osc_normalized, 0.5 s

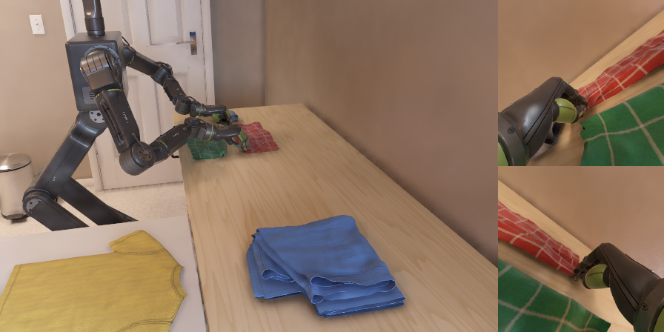R 521 -144 801, 56 0 -83, 83 0 56, 0, tips 15 41 125, 22 51 126, 5 49 126, -13 47 122, -28 49 110. L 511 135 798, 55 1 -83, -83 0 -55, 0, tips 15 -48 121, 22 -56 127, 5 -37 120, -13 -47 121, -28 -49 109. Base. Camera 229 -1678 1423, 18 89 -41, 98 -21 -2

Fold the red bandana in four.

[-0.020, -0.003, 0.009, -0.013, 0.114, 0.000, 1.00, -0.019, -0.164, 0.095, 0.010, 0.123, 0.051, -0.009, 0.115, 0.037, -0.006, 0.069, 0.006, -0.013, 0.063, 0.006, -0.014, 0.000, 0.008, 0.001, 0.113, 0.000, 1.00, -0.023, 0.151, 0.083, 0.010, -0.128, 0.055, -0.007, -0.109, 0.040, 0.000, -0.051, 0.007, -0.013, -0.075, 0.012, 0.000, 0.000, 0.000]
